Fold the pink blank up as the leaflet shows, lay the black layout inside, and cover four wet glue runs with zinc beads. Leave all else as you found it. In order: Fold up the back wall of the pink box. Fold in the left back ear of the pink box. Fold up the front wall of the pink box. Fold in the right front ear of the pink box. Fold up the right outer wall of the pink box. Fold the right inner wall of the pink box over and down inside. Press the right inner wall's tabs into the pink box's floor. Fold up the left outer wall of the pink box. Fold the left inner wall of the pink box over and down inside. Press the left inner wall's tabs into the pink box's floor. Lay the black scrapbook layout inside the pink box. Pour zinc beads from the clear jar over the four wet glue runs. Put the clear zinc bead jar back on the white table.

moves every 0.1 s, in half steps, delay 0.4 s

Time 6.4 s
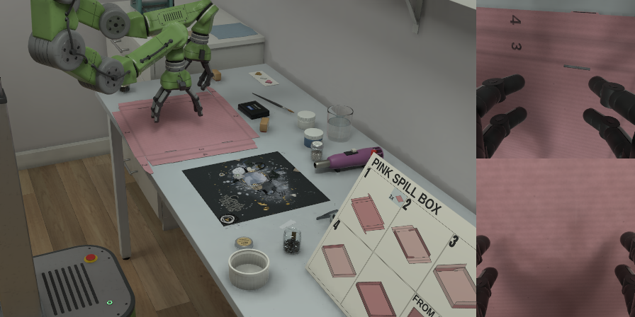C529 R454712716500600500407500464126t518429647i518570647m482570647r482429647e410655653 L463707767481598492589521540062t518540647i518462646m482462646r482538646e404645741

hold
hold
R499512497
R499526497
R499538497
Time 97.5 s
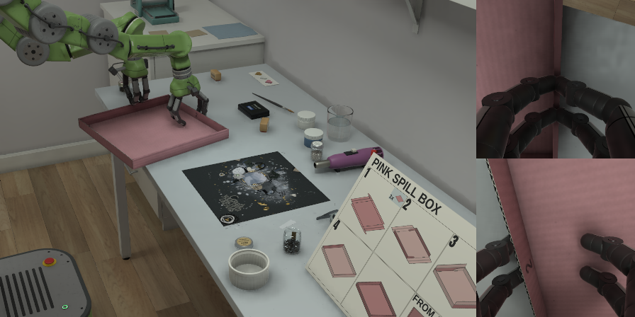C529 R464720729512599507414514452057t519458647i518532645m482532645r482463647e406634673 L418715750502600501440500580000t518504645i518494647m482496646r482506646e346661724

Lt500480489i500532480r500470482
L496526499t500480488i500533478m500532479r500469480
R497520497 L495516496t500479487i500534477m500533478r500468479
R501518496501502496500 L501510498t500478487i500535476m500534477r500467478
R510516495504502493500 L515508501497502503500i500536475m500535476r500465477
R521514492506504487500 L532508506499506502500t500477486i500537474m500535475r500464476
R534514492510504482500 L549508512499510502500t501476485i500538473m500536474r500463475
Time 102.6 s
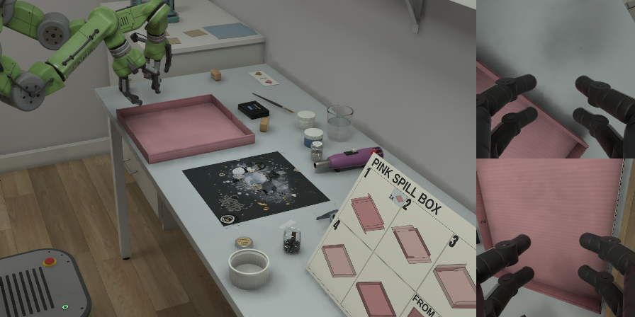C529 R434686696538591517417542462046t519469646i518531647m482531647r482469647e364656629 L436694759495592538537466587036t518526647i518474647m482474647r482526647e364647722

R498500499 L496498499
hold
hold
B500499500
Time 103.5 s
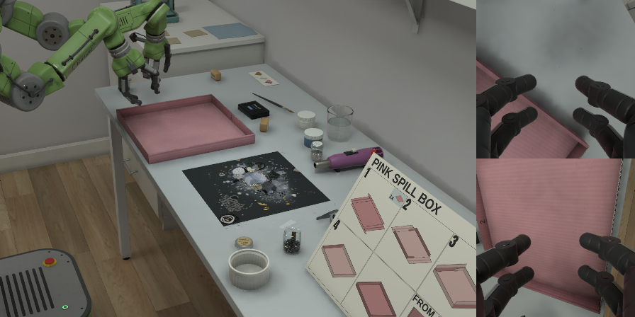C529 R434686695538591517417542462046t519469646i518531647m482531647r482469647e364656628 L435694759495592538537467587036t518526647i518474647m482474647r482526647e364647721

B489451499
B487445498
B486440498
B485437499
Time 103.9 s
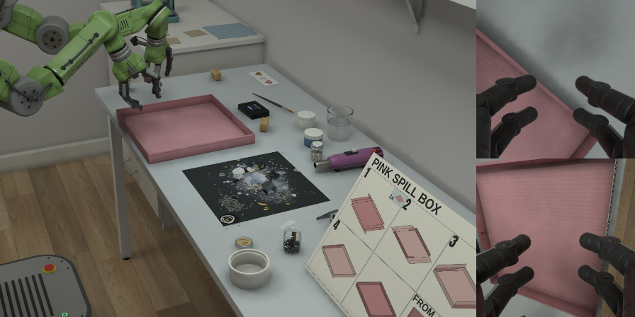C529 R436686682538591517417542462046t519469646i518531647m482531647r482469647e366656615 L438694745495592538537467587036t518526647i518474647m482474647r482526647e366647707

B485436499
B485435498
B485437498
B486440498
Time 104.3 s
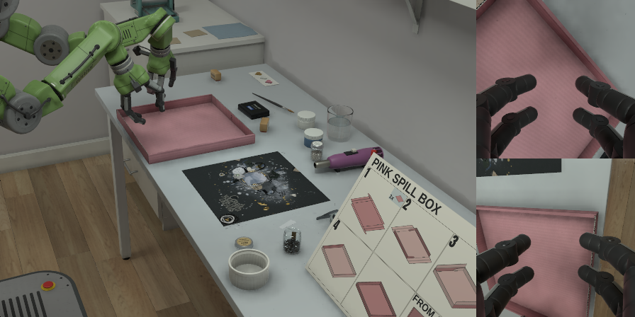C529 R442686657538591517417542463046t519469646i518531647m482531647r482469647e371656590 L444694720495592538538467586036t518526647i518474647m482474647r482526647e372647683

B487445499
B488450499
B490457499
B492465499
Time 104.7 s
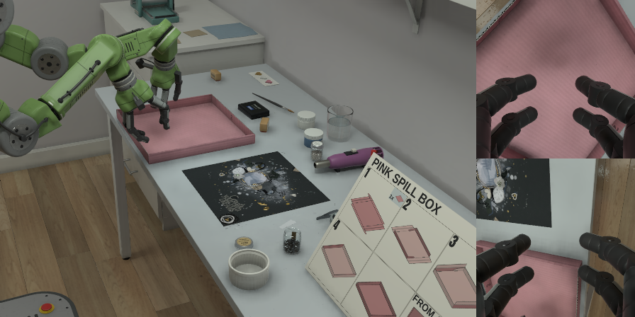C529 R448686626538591517417542464046t519469646i518531647m482531647r482469647e377656563 L450693689495592538538466586036t518526647i518474647m482474647r482526647e377647656

B494473499
B496483499
hold
hold
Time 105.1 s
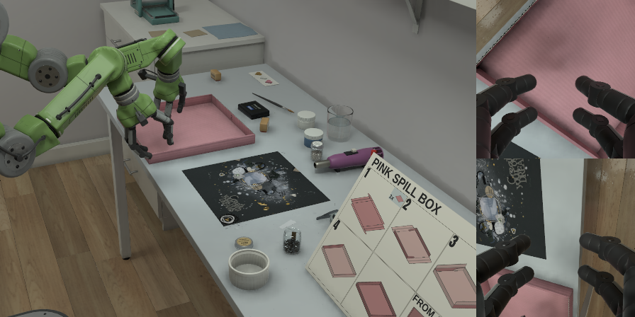C529 R451686609538591517417542464046t519469646i518531647m482531647r482469647e380656544 L454693673495592538538466586036t518526647i518474647m482474647r482526647e381647637

hold
R516510509 L487496502505514504500t500502500i500498500m500498500r500502500 B500500500
R540524512 L476492497513528506500
R563536519499500502500 L470492497516534509500i500499500r500501500
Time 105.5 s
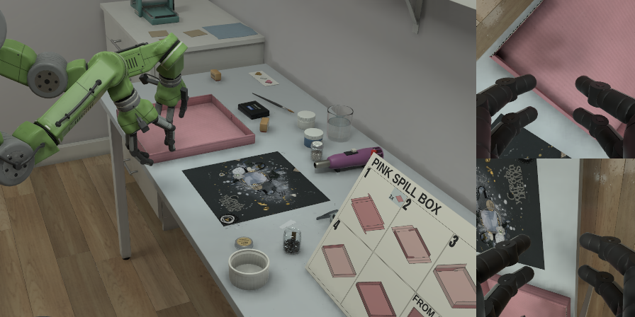C529 R452686605538591517417542464046t519469646i518531647m482531647r482469647e381656540 L455694668495592538539466586036t518526647i518474647m482474647r482526647e382647632

R578544526 L471494498518534510500t500502500i500498500m500498500r500502500
R584548532499500502500 L472494502518534510500
R586550535 L469494505516534509500
R586548535500500500500 L470494503514534508500
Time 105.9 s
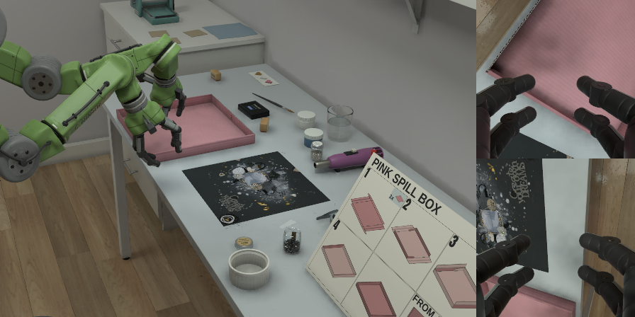C529 R460691608538591516416541464046t519469646i518531647m482531647r482469647e386657545 L451693669498589545553463576040t518528647i518472647m482472647r482528647e376650630

R584548534500498500500 L470494501516534509500t500502500i500498500m500498500r500502500
R584548532500498500500 L470492501516534509500
R580548531500500500500 L470494501516534509500
R568538525 L470494501517532507500
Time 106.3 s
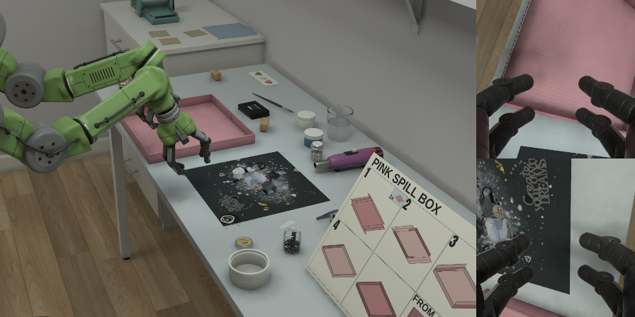C529 R478702615536592515416539463046t519469646i518531647m482531647r482469647e399656555 L445691670506584555572459555043t518529647i518471647m482471647r482529647e366654628

R550528520502500501500 L472494502517530507500
R528514511 L480496502511520505500
hold
R498500499
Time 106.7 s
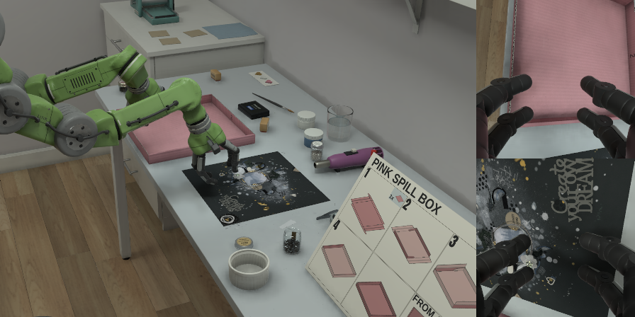C529 R495712622534593514415537462046t519469646i518531647m482531647r482469647e413650564 L440690671515577561586459531046t518531647i518469647m482469647r482531647e355657626

hold
hold
L498498499
R500498500
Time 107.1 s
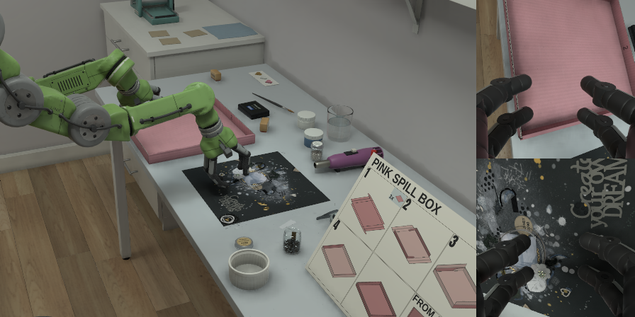C529 R498714623534593515415537463046t519469646i518531647m482531647r482469647e417648566 L437689671519575563589460521046t518531647i518469647m482469647r482531647e350658626

R500496500
hold
hold
hold
R498512499 L487496500505514504500t500502500i500498500m500498500r500502500
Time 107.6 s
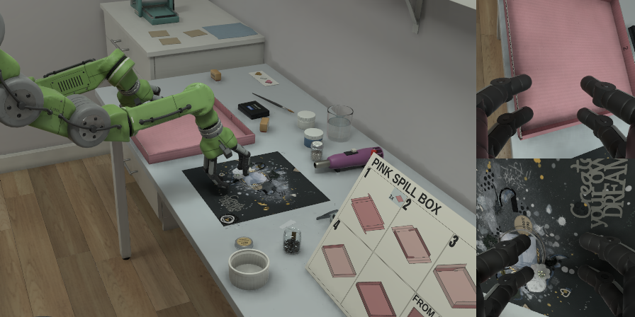C529 R499714624534593515415537463046t519469646i518531647m482531647r482469647e417648566 L437689671519575563589460521046t518531647i518469647m482469647r482531647e350658626

R496524501500502500500 L475494501512528508500
R494530500 L468494503516534509500
R492526498 L468494503517534507500t500502500i500498500m500498500r500502500
R474516488 L470494503517534507500i500498500m500498500r500502500
R453510477i500501500m500501500 L470494503516534509500
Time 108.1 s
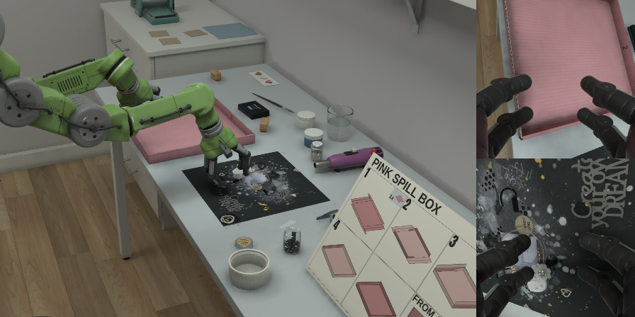C529 R499717624534593515415537463046t519469646i518531647m482531647r482469647e417648567 L435689671523573564592462511048t518532647i518468647m482468647r482532647e345658625

R440508471m500503500 L470492503516534509500
R438506471i500505500m500505500 L470492501517534507500t500502500i500498500m500498500r500502500
R436506470i500506501m500506501 L470494503517534507500i500498500m500498500r500502500
R437506472i500507501m500507501 L472494504514534509500
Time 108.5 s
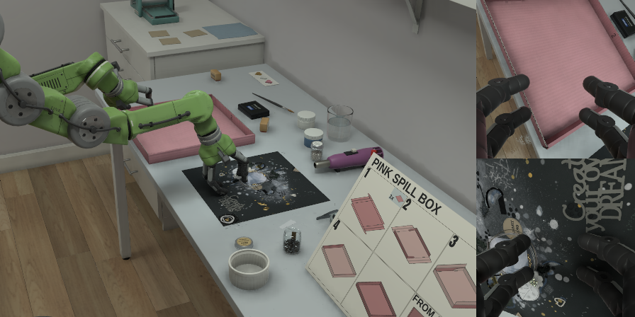C529 R495719623534593515415538463043t519469646i518528646m482527646r482469647e413652564 L430688672534568565593467487051t518534647i518466647m482466647r482534647e332659624

R437506472 L472492504514534509500
R438506471i500507501m500507501 L472492504517534507500t500502500i500497500m500497500r500503500
R438506471i500506501m500506501 L470494503517534507500
R442506472 L470494503517534507500t500502500
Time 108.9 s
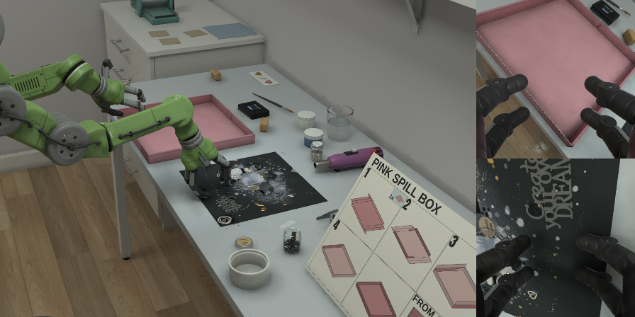C529 R482719616535593515415538463043t519469646i518528646m482528646r482469647e402658556 L424686673547563562587477457055t518536647i518465647m482465647r482535647e319657622

R462500482i500506502m500506502 L470492503517534507500e462486459
R483496493e490504493 L472492504514532509500e474496456
R499496498e500496500 L482496503509520505500e487492469
R501498498e502496501 L495498503504508501500e495482488
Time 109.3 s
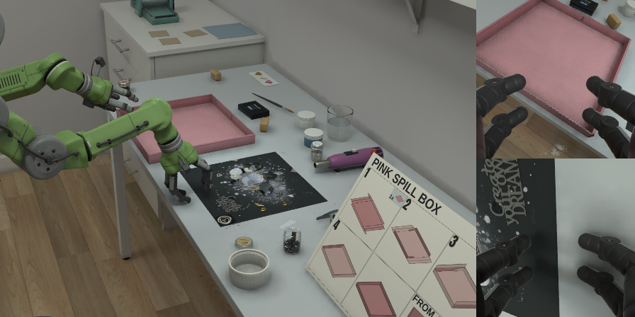C529 R471719612535593515415538463045t519469646i518530646m482530646r482469647e392661549 L419685674557560557577487437059t518537647i518462647m482462647r482538647e308654616

Ri500502500m500502500e500500500 L500500500e499476498
Ri500501500m500501500
R498498499t500497500i500504499m500504499r500497500 L496498499502504501500
R500490500e500502500 L489496501506512502500e495486482
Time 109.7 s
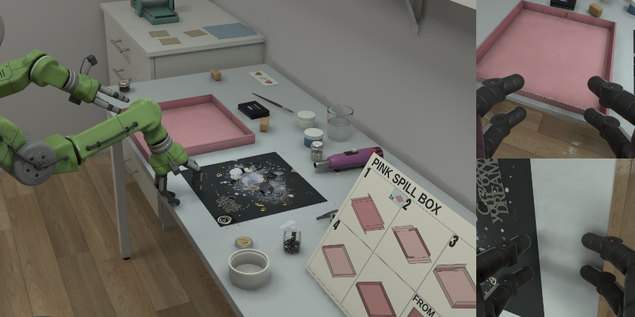C529 R468718610534593515415537463049t519469646i518534648m482534648r482469647e391661548 L414683674564558550564496423060t518538647i518462647m482462647r482538647e305652610

R487484494502500492500i500503499m500503499 L487496500506512502500e496488478
R461482484508500480500i500499500m500499500 L492498500504506501500
R439486473511500470500i500497500m500497500 L496498499502502501500
R433482471514500467500
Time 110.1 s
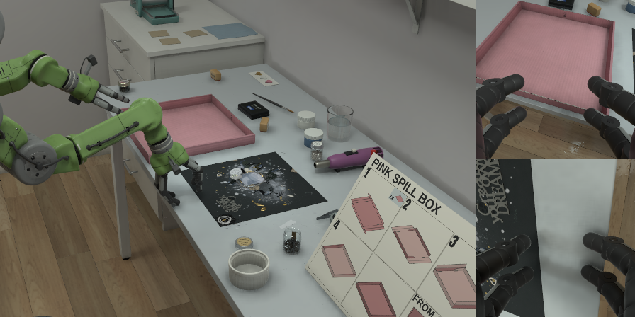C529 R468718610534593515415537463052t519468646i518536647m482536647r482468647e391661548 L414684674565558550562497422060t518538647i518462647m482462647r482538647e304649608

R433484471514500467500
R435486472514500467500
R443486474513500471500
R454488480511500476500
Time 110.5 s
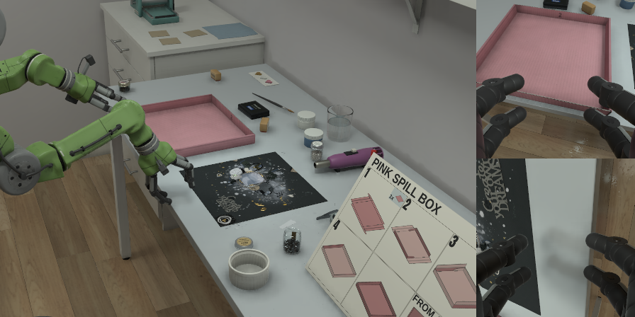C529 R458714606550584521423554466053t519466646i518536647m482536647r482466647e377664535 L413683674566557548559500419060t518538647i518462647m482462647r482538647e304648607

R468492488509500484500
hold
hold
R500500500
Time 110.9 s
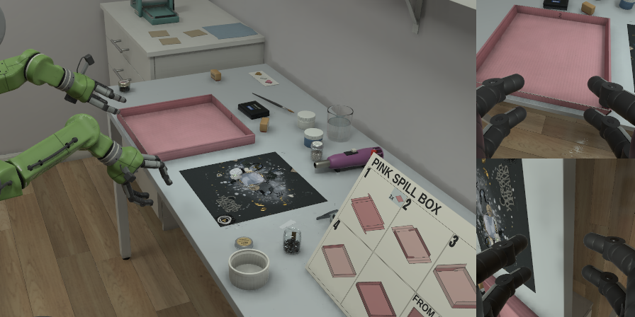C529 R448711602565571527435570472053t519466646i518535647m482535647r482466647e367663518 L413683674566557548559500419060t518538647i518462647m482462647r482538647e304648607

hold
hold
L501500498
R501502498 L502500499
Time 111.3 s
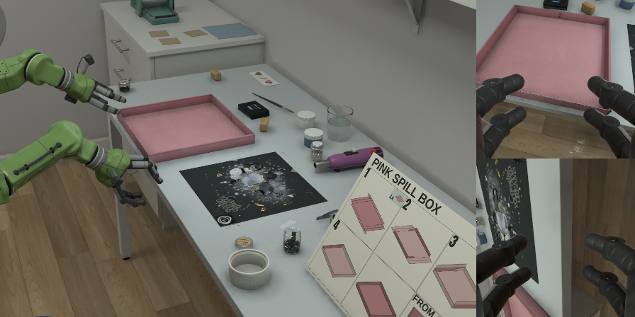C529 R445710601568567529438574474053t519466646i518535647m482535647r482466647e366663515 L413683674566557548559500419060t518538647i518462647m482462647r482538647e304648607

hold
hold
hold
R515502507496500507500
R534504512493500517500t500502500i500497500m500497500r500503500
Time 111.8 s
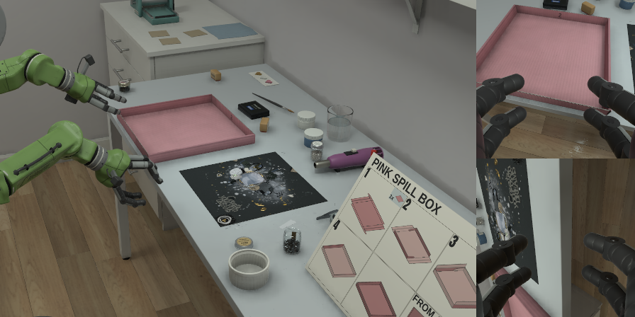C529 R445711600568567529438574474053t519466646i518535647m482535647r482466647e366663515 L413683674566557548559500419060t518538647i518462647m482462647r482538647e304648607

R552506520488500526500t500503500i500494499m500494499r500505499
R563508526486500531500t500511498i500483496m500483496r500517496
R568508529485500535500t500503500i500496500m500496500r500503500
R571508528484500537500t500506499i500492499m500492499r500508499
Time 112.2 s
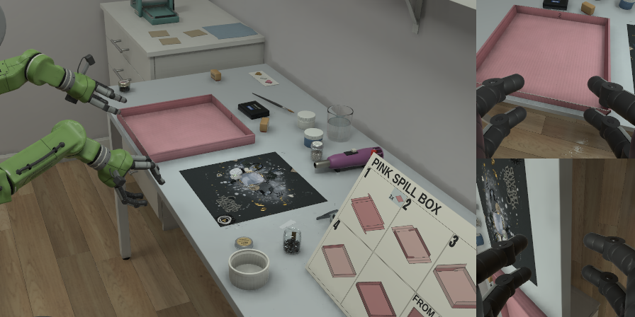C529 R450712602563573527433568471051t519467646i518534647m482534647r482467647e367663519 L413683674566557548559500419060t518538647i518462647m482462647r482538647e304648607

R572508526484500537500t500513497i500483496m500483496r500517496
R572506526484500537500t500503501i500499501m500499501r500500501
R569508527483500535500t500503500i500495500m500495500r500504500
R567508527485500535500t500497502i500506503m500506503r500493503
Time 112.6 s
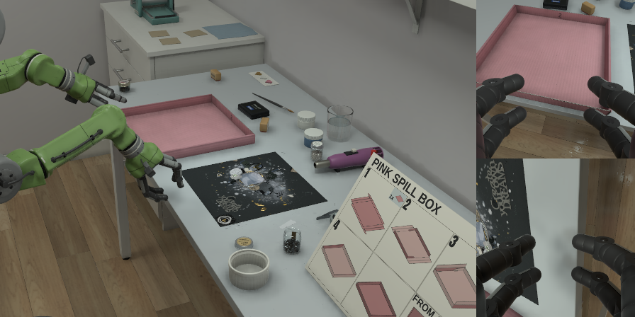C529 R464715608542589518418546465034t519474645i518524645m482524645r482477645e381664539 L413683674566557548559500419060t518538647i518462647m482462647r482538647e304648607

R565510526486500533500i500499500m500499500r500501500
R562508523486500531500t500504499i500493498m500493498r500507498
R549512517489500524500t500499500i500501500m500501500r500500501
R534514512493500517500t500500501i500504502m500504502r500496502
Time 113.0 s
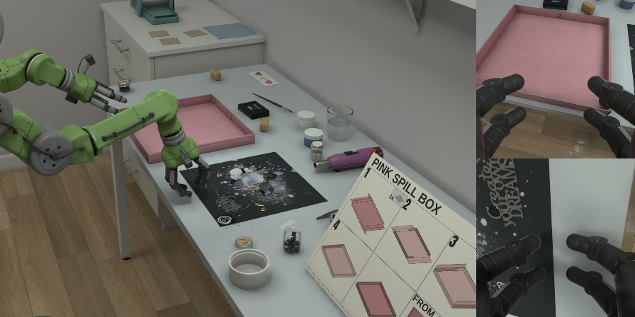C529 R476717613520598508410522461023t519479645i518518645m482518645r482481645e404656558 L413683674566557548559500419060t518538647i518462647m482462647r482538647e304648607

R517520505498500508500i500506502m500506502r500494502
R506520502499500502500
R499514498
R495514496t500499500
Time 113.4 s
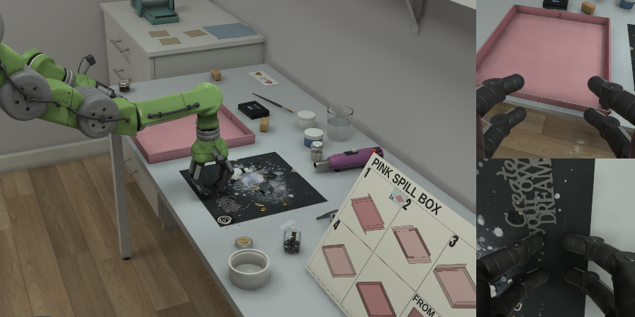C529 R486721617501600500408501460023t519479646i518518645m482518645r482482646e425641571 L413683675566557548559500419060t518538647i518462647m482462647r482538647e304648607

R490514493m500501501
R480514490i500501501r500498501
R467514484i500502501r500498501
R456514478499500502500m500503501
